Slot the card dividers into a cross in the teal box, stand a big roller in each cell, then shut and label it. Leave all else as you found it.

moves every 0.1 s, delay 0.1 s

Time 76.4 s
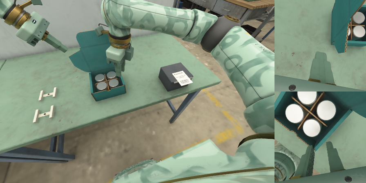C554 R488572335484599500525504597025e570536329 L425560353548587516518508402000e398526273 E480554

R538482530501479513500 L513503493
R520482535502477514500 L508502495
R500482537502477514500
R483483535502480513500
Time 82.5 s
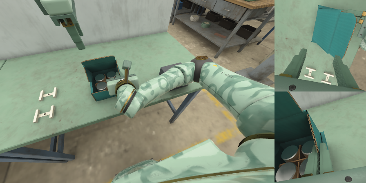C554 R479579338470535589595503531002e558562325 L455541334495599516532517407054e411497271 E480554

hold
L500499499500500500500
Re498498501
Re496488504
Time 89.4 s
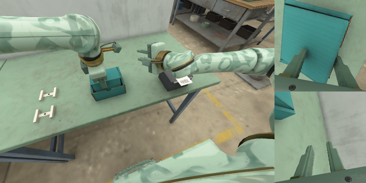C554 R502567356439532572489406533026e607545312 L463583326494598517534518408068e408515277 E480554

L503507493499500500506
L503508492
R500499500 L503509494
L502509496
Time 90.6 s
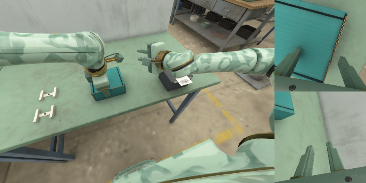C554 R502567357439532572489406533026e607545312 L464589324493598518534519408075e407519278 E480554

L499489500498500499460
L494480504498500499460
L487476508496499498460
L479475515494499498465
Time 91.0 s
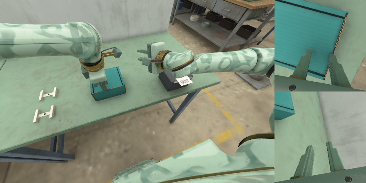C554 R502567356439532572489406533026e607545312 L460581326495599513535513407010e406515276 E480554

L474477519493500497500
L472479520493500497500
L473481519494500498500
L479484515495500499500
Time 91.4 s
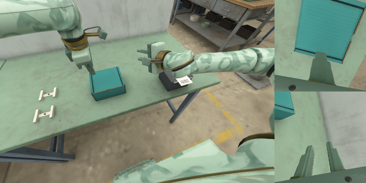C554 R502567356439532572489406533026e607545312 L450573334499600503535504406000e406514275 E480554

L486489510496500499500
L492495505
hold
hold
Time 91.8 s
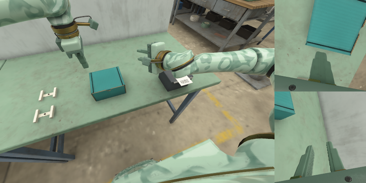C554 R502567356439532572489406533026e607545312 L445570337500600500535500406000e407514276 E480554

hold
hold
R500499499 L500498500
R500494499e500502497 L500493499e501498499
R501485498501500500500e500502493 L501485498e502495498
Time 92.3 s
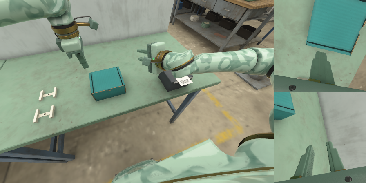C554 R502567357439532572489406533026e607546311 L445570337500600500535500406000e407515276 E480554

R501477498e500499491 L501477498e504490496
R501474498e499496491 L500474498e506486496
R500475499e498493492 L500475499e506485496
R500478500e498491493 L500479500e506486497
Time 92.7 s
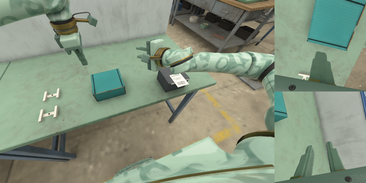C554 R501564360439532572489406532026e606552312 L444567340500600500535500406000e408516278 E480554

R500481500e498491493 L500481500e506487497
R500483500e498492493 L500482500e506488497
R500486500499500500500e497495492 L500485500e506491498
R500492501e497499492 L500492500e505495498
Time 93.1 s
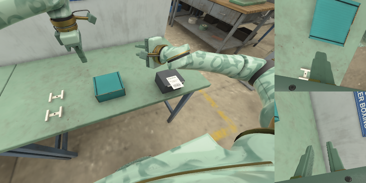C554 R499565364439532572489406532026e603557312 L443568344500600500535500406000e409520281 E480554

Re498503494 Le503500499
R500500500 L499501500
hold
L500499500500500500500
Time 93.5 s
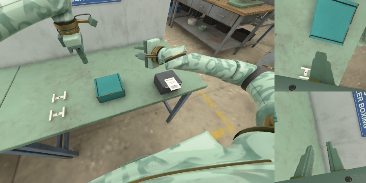C554 R498568366439532572489406533026e602562312 L442571346500600500535500406000e409524282 E480554

hold
R504499498
R512501496 L500499499
R524504492500499501500
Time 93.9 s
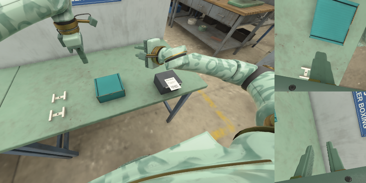C554 R500568365439532572489406533026e605561310 L442571346500600500535500406000e410524282 E480554

R537506488500497501500
R548508485500497501500
R555509483500496501500
R554510482500496501500
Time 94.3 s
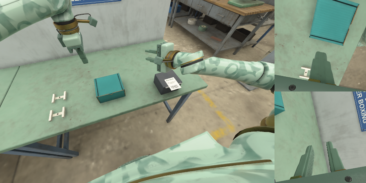C554 R517571360436531570490406532026e623548295 L442571346500600500535500406000e409524282 E480554

R546509484500496501500
R538508486500496501500
R533508487499496501500e511470473
R527507489499497500500e508486476
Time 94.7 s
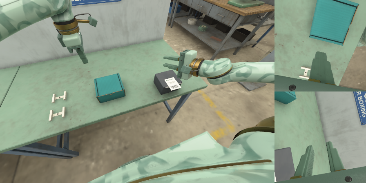C554 R536575353431530566489406532026e631529281 L442571346500600500535500406000e409524282 E480554

R522506491500498500500e507494479
R520506491500498500500e506499479
R519505491500498501500e506503478
R520505492500498501500e505500480
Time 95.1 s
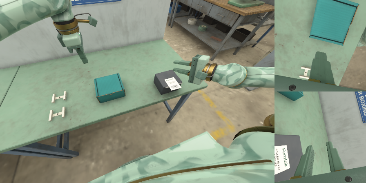C554 R546578349429530564489406532026e633528271 L442570346500600500535500406000e409524282 E480554

R523508490500497500500e502489486
R527513484499496501500
R530517478499494502500
R524520473499492503500
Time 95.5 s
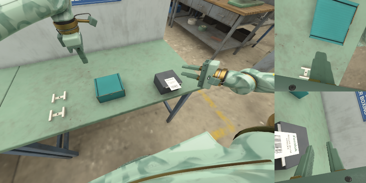C554 R557582344426529561489406532026e634521266 L442571346500600500535500406000e409524282 E480554

R514525470498490503500
R503525473498490503500
R495520479499493503500
R494512487500496501500
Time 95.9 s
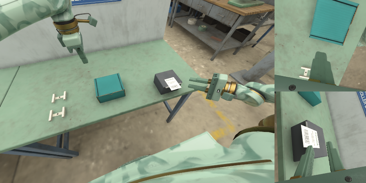C554 R561593332417526549489406533026e633522270 L442571346500600500535500406000e409524282 E480554

R496504495500498500500
R499500499
hold
hold
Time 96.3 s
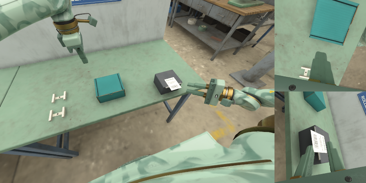C554 R560594331416526548489406532026e633522271 L442570346500600500535500406000e409524282 E480554

R497502499
R492506499
R487511499
R483514500
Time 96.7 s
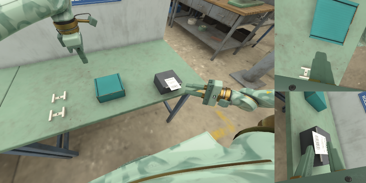C554 R557597331416526548489406533026e633525273 L442570346500600500535500406000e409524282 E480554

R484513504
R488509509
R493504512
R495502512
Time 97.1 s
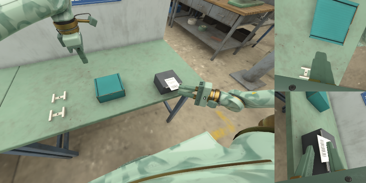C554 R552601334416526547489406532026e632531277 L442570346500600500535500406000e409524282 E480554

R497501509
hold
hold
R500499499500500500474
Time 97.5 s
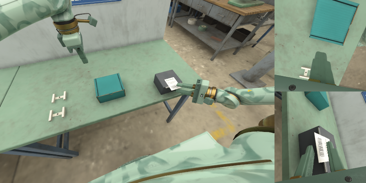C554 R551602337416526547489406532026e632533279 L442570346500600500535500406000e409524282 E480554

hold
hold
R500501499500500500500
hold
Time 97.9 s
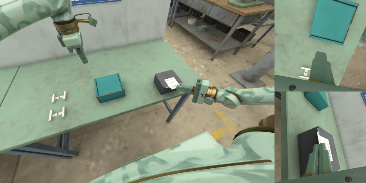C554 R551601337416525548490406532000e632533279 L442571346500600500535500406000e409524282 E480554

hold
R501495496 L500508500
R502487493 L500519500
R499481491 L500531499
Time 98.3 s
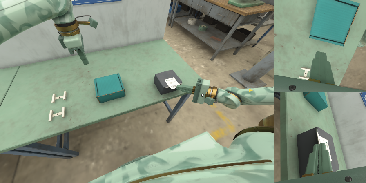C554 R551599335416526548489406532000e632530276 L442575346500600500535500406000e409526282 E480554

R493479493 L500539498
R481480497 L500536499
R469482500e501508499 L499524500
R460485501e499516508 L500512499
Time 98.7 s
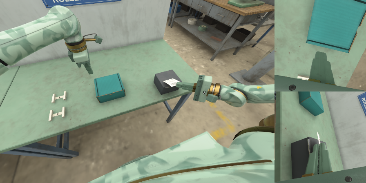C554 R541589334416526548489406532000e633529274 L442590346500600500535500406000e408535282 E480554

R455489501
R453495501
R455499501
R454501501501500501500
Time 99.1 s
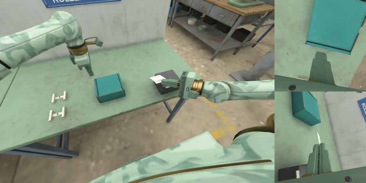C554 R524588334416526547489406533000e629538285 L442590346500600500535500406000e408536282 E480554

R453504501
R451506501
R451506502e465523542 L500500500
R452506502500501499500
